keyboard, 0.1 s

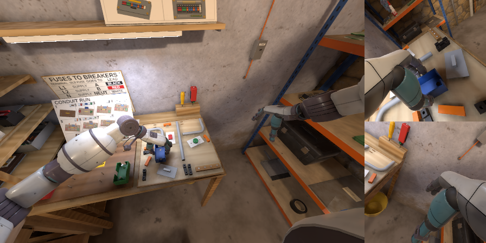R 416 462 420, 0 100 0, -14 0 99, 119, tips 21 -14 152, 30 130 154, 6 130 155. L -130 623 377, 0 100 0, -99 0 -16, 51, tips 22 -23 153, 33 -95 154, 9 -95 154. Base. Head -8 45. Camera 1526, 0 71 71, 100 0 0

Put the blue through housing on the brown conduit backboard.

L> x15
